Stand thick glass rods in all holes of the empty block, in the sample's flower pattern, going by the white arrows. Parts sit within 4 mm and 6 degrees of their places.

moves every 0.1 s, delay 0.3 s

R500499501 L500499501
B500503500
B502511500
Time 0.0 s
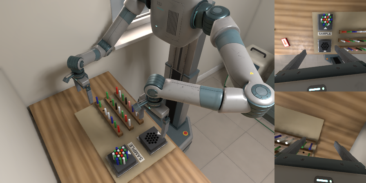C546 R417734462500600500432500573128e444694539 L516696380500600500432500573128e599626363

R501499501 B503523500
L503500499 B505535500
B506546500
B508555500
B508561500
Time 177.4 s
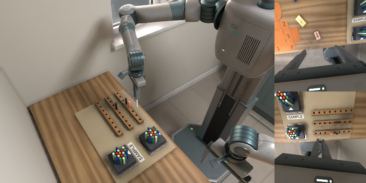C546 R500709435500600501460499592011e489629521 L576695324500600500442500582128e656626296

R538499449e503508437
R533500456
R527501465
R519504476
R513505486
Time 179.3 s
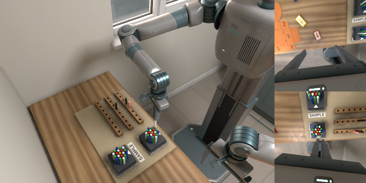C546 R523711404500600500460500592011e490637482 L576696324500600500442500582128e656626296

R500507501
R499517501
R500531501
R500539501
R500538501
R501533501e506516498
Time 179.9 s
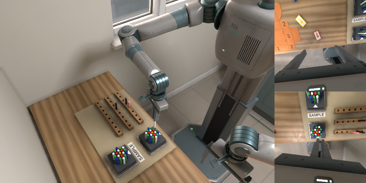C546 R523714404500600501460500592011e490638482 L576696324500600500442500582128e656626296

R501525501
R501520501
R500516502
R500513502
R500508502
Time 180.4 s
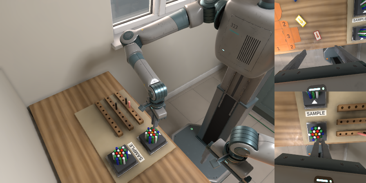C546 R523728404500600501460500592011e493646482 L576696324500600500442500582128e656626296

hold
hold
hold
R500499502501500500515
hold
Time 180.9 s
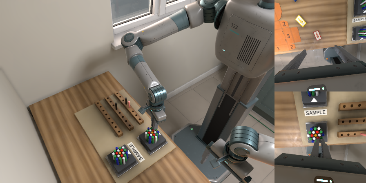C546 R523733404501600500460500592011e494648482 L576696324500600500442500582128e656626296

hold
hold
R500498501
R500491501
R501481501
R504465504
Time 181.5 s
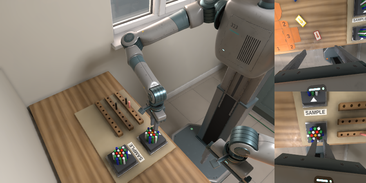C546 R523733404501600501460499592026e494648482 L576696324500600500442500582128e656626296

R508452509
R517446519e490473508
R524447527e490474512
R529458532500500500500e492479513
R528469531
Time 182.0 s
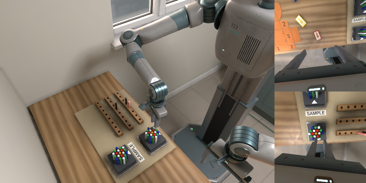C546 R523723405501600501460499592026e492644483 L576696324500600500442500582128e656626296

R522479525
R516487518
R509493510
R505497505
hold
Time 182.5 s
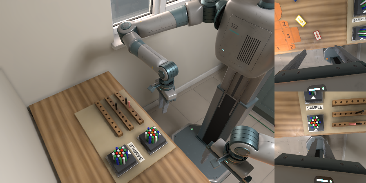C546 R533707415500600500460500592026e489636488 L576695324500600500442500582128e656626296

hold
hold
hold
hold
hold
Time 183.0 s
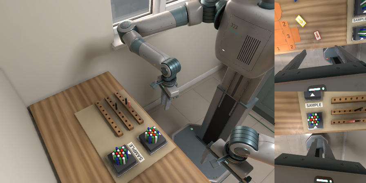C546 R536705418500600501460500592026e489635488 L576696324500600500442500582128e656626296

hold
hold
hold
hold
hold
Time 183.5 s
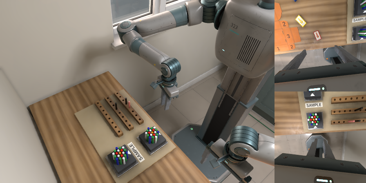C546 R536705418500600501460500592026e489635488 L576696324500600500442500582128e656626296

done
